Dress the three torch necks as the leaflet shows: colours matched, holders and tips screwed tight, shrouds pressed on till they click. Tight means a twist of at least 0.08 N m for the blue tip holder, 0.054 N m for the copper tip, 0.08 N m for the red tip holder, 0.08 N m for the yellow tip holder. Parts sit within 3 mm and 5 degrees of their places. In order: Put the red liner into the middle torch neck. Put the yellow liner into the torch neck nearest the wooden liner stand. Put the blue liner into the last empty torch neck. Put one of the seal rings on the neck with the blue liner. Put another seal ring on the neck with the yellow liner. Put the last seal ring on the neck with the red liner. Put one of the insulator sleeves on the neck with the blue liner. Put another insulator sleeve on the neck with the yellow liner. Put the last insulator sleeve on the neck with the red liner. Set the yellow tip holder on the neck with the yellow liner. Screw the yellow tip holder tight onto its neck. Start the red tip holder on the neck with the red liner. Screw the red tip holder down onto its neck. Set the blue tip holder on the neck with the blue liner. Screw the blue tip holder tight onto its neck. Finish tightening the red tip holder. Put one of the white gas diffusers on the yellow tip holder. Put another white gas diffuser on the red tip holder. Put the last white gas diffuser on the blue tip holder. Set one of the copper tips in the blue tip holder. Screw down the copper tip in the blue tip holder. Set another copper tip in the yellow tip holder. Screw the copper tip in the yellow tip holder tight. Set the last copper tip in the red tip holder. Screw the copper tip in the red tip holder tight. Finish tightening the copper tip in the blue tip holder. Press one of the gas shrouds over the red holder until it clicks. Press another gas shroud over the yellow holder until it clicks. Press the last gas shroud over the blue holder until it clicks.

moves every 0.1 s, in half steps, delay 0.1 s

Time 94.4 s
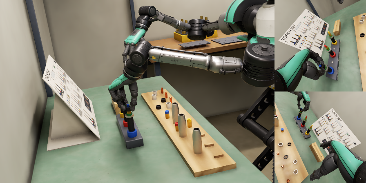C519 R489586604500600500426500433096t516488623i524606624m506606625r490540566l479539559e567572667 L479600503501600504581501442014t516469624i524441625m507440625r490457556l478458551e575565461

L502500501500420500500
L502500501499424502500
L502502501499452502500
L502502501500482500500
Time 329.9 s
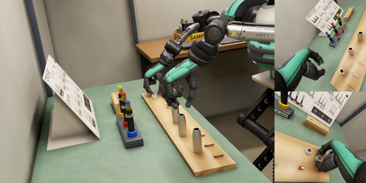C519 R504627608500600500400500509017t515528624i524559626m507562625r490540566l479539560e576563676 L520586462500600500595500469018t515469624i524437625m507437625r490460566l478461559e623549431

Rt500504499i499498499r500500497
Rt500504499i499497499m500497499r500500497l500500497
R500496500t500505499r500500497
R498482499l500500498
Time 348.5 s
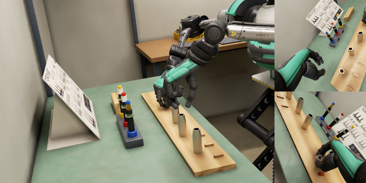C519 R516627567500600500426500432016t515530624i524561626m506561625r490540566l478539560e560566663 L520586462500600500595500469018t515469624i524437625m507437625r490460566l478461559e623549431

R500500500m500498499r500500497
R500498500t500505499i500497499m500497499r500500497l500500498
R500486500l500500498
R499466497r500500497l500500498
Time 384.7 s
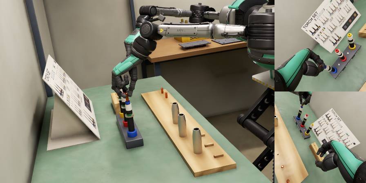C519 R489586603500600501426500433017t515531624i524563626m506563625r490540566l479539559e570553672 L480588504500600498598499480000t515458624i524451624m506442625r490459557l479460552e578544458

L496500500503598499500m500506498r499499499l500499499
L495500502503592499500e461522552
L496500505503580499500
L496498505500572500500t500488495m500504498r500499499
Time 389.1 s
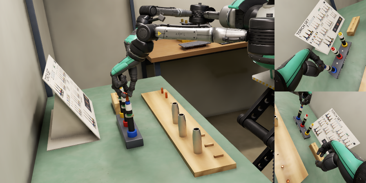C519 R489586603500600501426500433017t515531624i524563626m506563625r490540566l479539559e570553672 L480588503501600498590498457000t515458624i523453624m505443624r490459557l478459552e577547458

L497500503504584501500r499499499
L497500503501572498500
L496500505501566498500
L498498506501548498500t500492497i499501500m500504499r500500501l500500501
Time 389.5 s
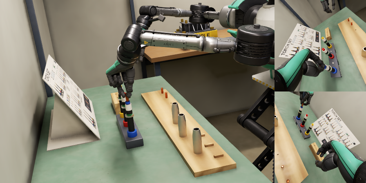C519 R489586603500600501426500433017t515531624i524563626m506563625r490540566l479539559e570553672 L480588502500600499549499413000t516459624i523453624m505444624r490458556l478458551e570552468

L500498506500526500500t499500499i501493501m501500500r500500503
L500500506500508500500t499507501i501489501m501496501r500501508l501502504
L498500506500494500500t498508501i502487501m501495501r500502507l501503507
L499500504499472497500t499507501i501485501r500500504e519500456
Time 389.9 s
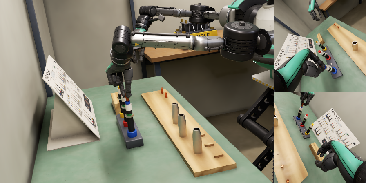C519 R489586603500600501426500433017t515531624i524563626m506563625r490540566l479539559e570553672 L480588503499600500527500404000t516461624i523452625m506443625r490458560l478459553e565552478

L500500500499450497500t499505500i500490499r500500502
L504500500500438500500t500501500i499497500r500500502l500500502
L506500500500428500500t500499500i500501500
L504498501500414500500e540474445
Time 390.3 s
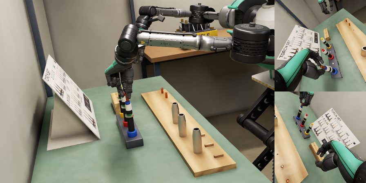C519 R489586604500600500425500433017t515531624i524563626m506563625r490540566l479539559e570553672 L479588503500600499555499416016t515468625i524437625m506439626r490459565l479461559e571552466

L503498503502406501500i500502500
L502500505501402503500
L500500504500402500500
L500498504500398500500e490458526
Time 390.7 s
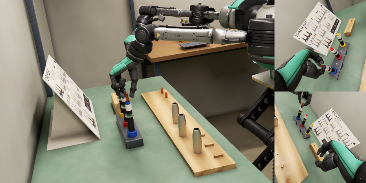C519 R489586604500600500425500433017t515531624i524563626m506563625r490540566l479539559e570553672 L480589504501600499594499467013t515467625i524440625m506439626r490459566l478461560e578545458

L499498502500392500500
L499498502497390501500m500501500e464466568
L499498502497390501500
L497496503498390499500
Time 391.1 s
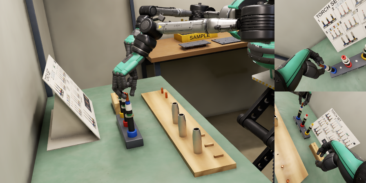C519 R489586604500600501426500433017t515531624i524563626m506563625r490540566l479539559e570553672 L480589504501600501591499541013t515467625i524440625m506439626r490459566l478461560e574538466

L497498501498394499500t500496500i500504500m500504500e452506610
L499500504498404499500t500494500i500505500m500506500
L499498502498412499500t500494500i500505500
L503498503499432497500t500494500i500506500m500501500
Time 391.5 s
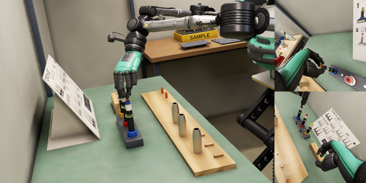C519 R489586604500600501426500433017t515531624i524563626m506563625r490540566l479539559e570553672 L479588504499600501540500592007t515464625i524443626m506442626r490459566l478461560e565539486

L505500504501464498500t500499499i500506500m500500499
Lt501493498i499502499m500505498
Lt501490496i498503497m499509496r500500497l501500498
Lt501488496i498503497m499510496
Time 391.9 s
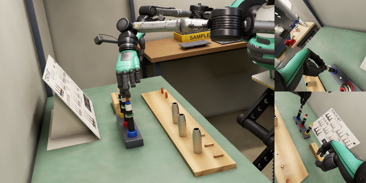C519 R489586604500600500426500433017t515531624i524563626m506563625r490540566l479539559e570553672 L479588504500600501509499600002t515461625i524447626m506442626r490459566l478461560e562543499

L501500503498514499500t501487495i499506497r500500497l501499497
L502498501498542499500t501485495r500500497l501500497
L504498500500566500500t501490497i499504499m500506498l501500497
L505500498503584499500m500506497r500500497l500500498
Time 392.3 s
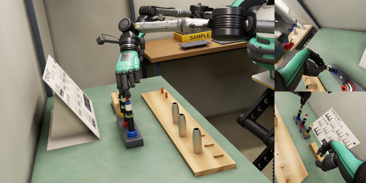C519 R489586604500600500426500433017t515531624i524563626m506563625r490540566l479539559e570553672 L479589505500600500523500597000t515459624i524446625m506445626r490459562l479461556e563541493

L503500497503598499500t500490496i498505498m500506497r500500497l500500498e542482390
L503502497500606500500t500488496m500507497l500500498
L503502497500608500500t499487495i498507498m500507497r500499497l500499498
L503502499503608499500l500499498e543520420
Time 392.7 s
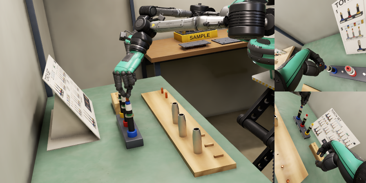C519 R489586604500600500426500433017t515531624i524563626m506563625r490540566l479539559e570553672 L480588504500600499579500562000t517458624i524445625m505446625r490460559l479461554e570538472

L501502498503608499500
L501502498502606501500i499507497r500499499l500499499
L501502498502602501500
L498502499502600501500
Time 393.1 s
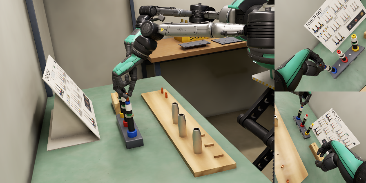C519 R489586603500600501426500433017t515531624i524563626m506563625r490540566l479539559e570553672 L480588503500600499599500489000t517458624i524445626m505446626r490459557l478460552e578543458

L498502499502598501500r499499499l500499499
L499502502500594500500
L499502502500586500500e460516555
L499502502501576498500
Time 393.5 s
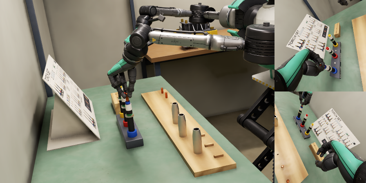C519 R489586603500600501426500433017t515531624i524563626m506563625r490540566l479539559e570553672 L480588503499600499569500428000t517458624i524446625m505446625r490458556l478458551e574552461

L499502502501566498500t499488495i498505498
L500502504501544498500t499493497i499502499m500503498r500500502l501501502
L502502505498522499500t498502499i500497500m501497499r500501504l501501503
L503502503498504499500t498507500i500494500m501493500r501502508l501502505
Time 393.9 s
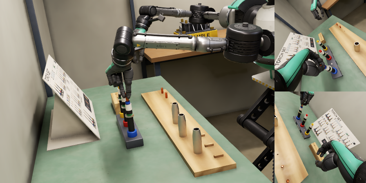C519 R489586604500600501425500433017t515531624i524563626m506563625r490540566l479539559e570553672 L480589503499600501530501405000t517459624i524446625m505447625r489457556l478458551e566552476

L503500503498488499500t497508501i500493501m501493501r500501505
L502500501498460499500t498507501m501494501
L503500499498438499500t499503500m500498500r500500502l500500502e542498417
L505500498500424500500
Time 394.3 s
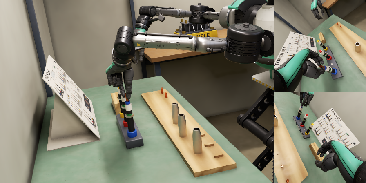C519 R489586604500600500425500433017t515531624i524563626m506563625r490540566l479539559e570553672 L480589503499600500539500408013t515467625i524440625m506440625r490459563l479460556e568553471

L504498500500414500500t500499500m500501500r500500502l500500502
L501498503502406501500i500501500r500500502l500500502
L500500504502404501500e526456478
L503500503499402502500
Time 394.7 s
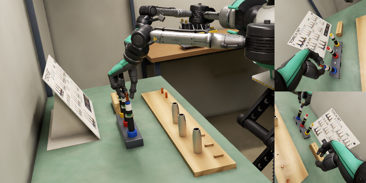C519 R489586603500600501425500433017t515531624i524563626m506563625r490540566l479539559e570553672 L480589503500600499584500446013t515467625i524439626m506439625r490459565l478460558e577549458

L501498503499398502500
L501500503500394500500l501501501
L499498504500392500500e463466563
L497498501498390499500
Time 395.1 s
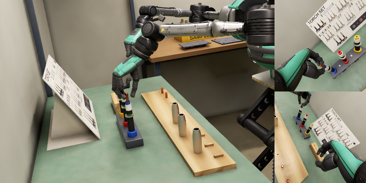C519 R489586604500600501425500433017t515531624i524563626m506563625r490540566l479539559e570553672 L481589504500600500599500516013t515467625i524440626m507439626r490459566l478461559e576540461

L497496501496390499500
L497496501498390499500t500497500i500503500m500502500
L499498502498400499500t500494500i500506500m500505500e458510610
L499500502498410499500i500506500m500505500
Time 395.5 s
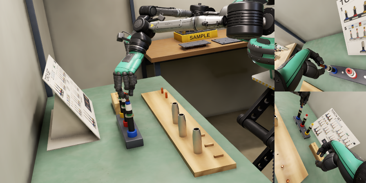C519 R489586604500600501425500433017t515531624i524563626m506563625r490540566l479539559e570553672 L480589504500600500559500581012t515466625i524441626m507440625r490459566l479461560e567538478

L499496504498424499500t500494500i500507500m500505500
L503500503498454499500t500499499i499501499m500505500
Lt501496499i499503499m500502499
Lt502491497i498506497m499505497r500500498l500499498
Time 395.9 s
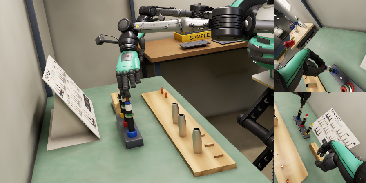C519 R489586604500600501426500433017t515531624i524563626m506563625r490540566l479539559e570553672 L479589504500600500511500599003t514462625i525446627m507444626r490459566l479461560e562542498

L502500501501500498500t502486495i498509497m499505496r500500497l500500497
Lt502485494i498509496m499506496l501500497
Lr500500497l501500497
L502498501500508500500t501490497i498507498m500503499r500500497
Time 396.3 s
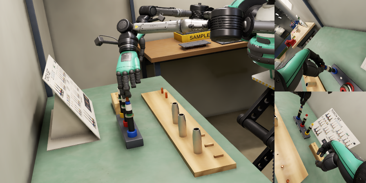C519 R489586604500600501425500433017t515531624i524563626m506563625r490540566l479539559e570553672 L480589504500600500510500600000t515460624i525446626m506447624r490459564l479461557e562543499

L503498499500536500500l500500498
L503498497500564500500r500500497l500500498
L503498497503582499500i498507497l500500498
L503500497503594499500t502489496i498508497m500503499r500499497l500499498
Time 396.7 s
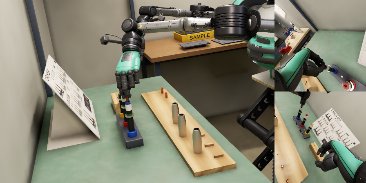C519 R489586604500600500425500433017t515531624i524563626m506563625r490540566l479539559e570553672 L480589504500600499533501594000t514459624i525446626m506448624r490460561l479461554e564540489

L503500497503604499500t502487495m500504498r500499497l500499498
L503500497503608499500i497508497e547502404
L503500499503608499500t502487495i497509497r499499498l500499499
L503500499502610501500m500504498
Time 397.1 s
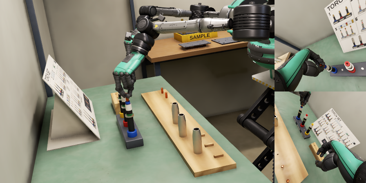C519 R489586604500600500426500433017t515531624i524563626m506563625r490540566l479539559e570553672 L480589504501600500587499549000t515459624i525446626m506448624r490459557l479460552e572539468

L501500498502608501500
L499498497502602501500
L498498499502598501500
L497498501502598501500e481534516
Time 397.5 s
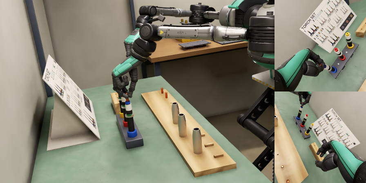C519 R489586603500600501426500433017t515531624i524563626m506563625r490540566l479539559e570553672 L481589503501600499597499475000t515457623i525448626m506448624r490458556l478459551e578546457

L497498501502598501500
L499496504502588501500
L499496504500574500500
L499496504500566500500r500499499l500499500
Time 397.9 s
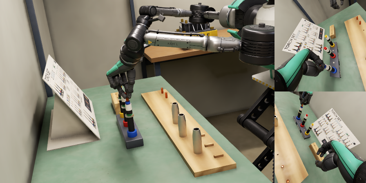C519 R489586603500600501426500433017t515531624i524563626m506563625r490540566l479539559e570553672 L480589502500600500560500420000t516457623i523452624m506449623r490458556l478459551e572552464

L500496504500550500500t500491497i499501499m500501499r500499501l500500501
L502496507500530500500t499499499i500495501m500497501r500500502l501502502
L502496507498510499500t499507501i501489502m501492502r500502505l501502505
L502496507498496499500t499509501i502489501m501491502r500502508
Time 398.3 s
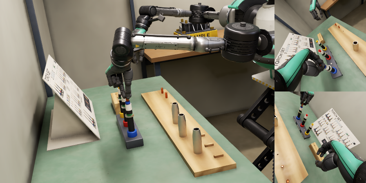C519 R489586603500600501426500433017t515531624i524563626m506563625r490540566l479539559e570553672 L480589502500600501528501404000t516458624i523451624m506449623r490457557l478459552e565552478

L500496506498474499500t499509501i501488501m501489502
L501496509498452499500t500504500i501489500m501489502l500500502e536502422
L504498506498438499500t500501500i499493500m501491502r500500502l500500502e543496416
L504502500500428500500i499500500m500499501
